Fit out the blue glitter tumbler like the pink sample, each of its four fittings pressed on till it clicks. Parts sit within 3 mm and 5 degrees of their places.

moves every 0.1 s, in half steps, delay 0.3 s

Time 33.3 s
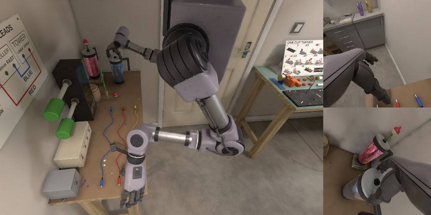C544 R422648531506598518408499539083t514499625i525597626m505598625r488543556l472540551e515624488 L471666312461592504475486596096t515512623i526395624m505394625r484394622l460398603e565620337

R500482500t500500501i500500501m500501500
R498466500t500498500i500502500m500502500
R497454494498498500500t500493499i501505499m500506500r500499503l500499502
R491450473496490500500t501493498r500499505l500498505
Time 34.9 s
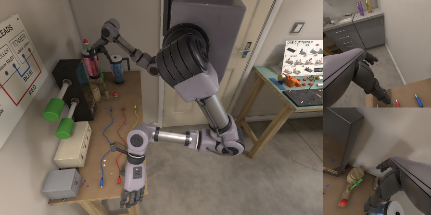C544 R411630491502600501401502511096t515488623i526605625m505606625r489540566l473538559e498625465 L471666312462592503475486596096t515512623i526395624m505394625r484394622l460398603e565620337

R499514490496498500500
R500508496498498500500
hold
hold
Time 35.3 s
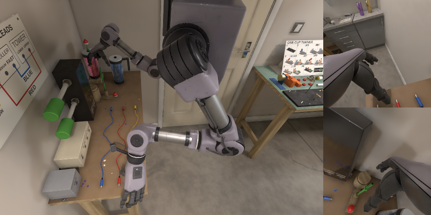C544 R409635483500600494400500506096t515488623i526605625m505606625r489540566l473538559e499626461 L471666312462592503475486596096t515512623i526395624m505394625r484394622l460398603e565620337

hold
R500512500t500503501i500497501m500497500
R500524500t500507501i499493501m500493500
R500534498t500509501i499490501m500490500
R500538498t500510501i499490500m500489500
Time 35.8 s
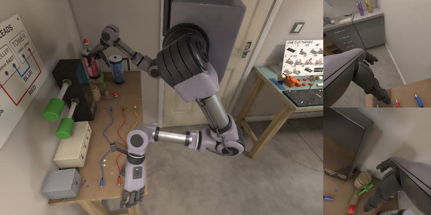C544 R409635482500600493400500505096t515488623i526605625m505606625r489540566l473538559e499626461 L471666312462592504475486596096t515512623i526395624m505394625r484394622l460398603e565620337

R500540498t500510500i499490499m500489500
R500538500t500511500i499490500m500489500
R500528500t500511500i499490500m500489500
R500518500t500511500i499490500m500489500
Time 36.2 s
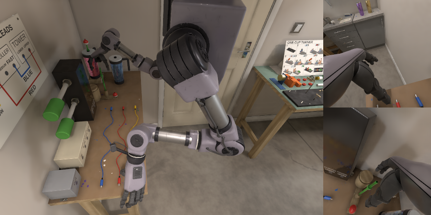C544 R409642482500600493400500505083t515497624i525594626m505596625r489540566l473538559e502628460 L471666312462592504475486596096t515512623i526395624m505394625r484394622l460398603e565620337

Rt500511500i499489500m500489500
R500502500t500510500i499489500m500489500
Rt500510500i499489500m500489500
Rt500510500i499495500m500495500
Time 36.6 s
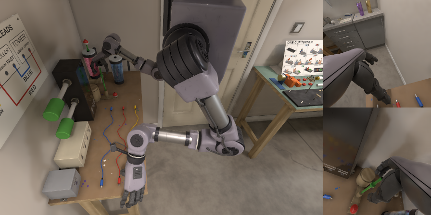C544 R409648482500600493400501505060t515509625i524583626m505584625r489540566l473538559e504629460 L471666312462592504475486596096t515512623i526395624m505394625r484394622l460398603e565620337

Rt500503500i500495500m500495500
Rt500504500
Rt500502499i500497499m500498499
Rt500501500i500498500m500499500
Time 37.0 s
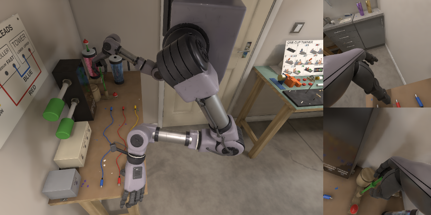C544 R409648482500600493400500505031t515523625i522569626m505569625r489540566l473538559e504629460 L471666312462592504475486596096t515512623i526395624m505394625r484394622l460398603e565620337

Rt500504500i500495500m500496500
Rt500504500
Rt500505500i499494500m500495500
Rt500505500i499495500m500495500
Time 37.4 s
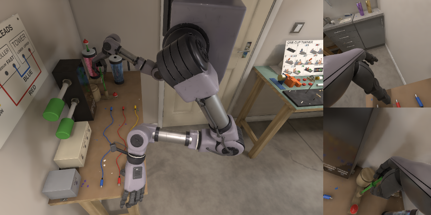C544 R409648482500600493400500505025t515526624i522565625m505567625r489540566l473538559e504629460 L471666312462592504475486596096t515512623i526395624m505394625r484394622l460398603e565620337

Rt500504500i499494500m500495500
Rt500505500i499494500m500495500
Rt500505500i499494500m500495500
Rt500505500i500495500m500495500
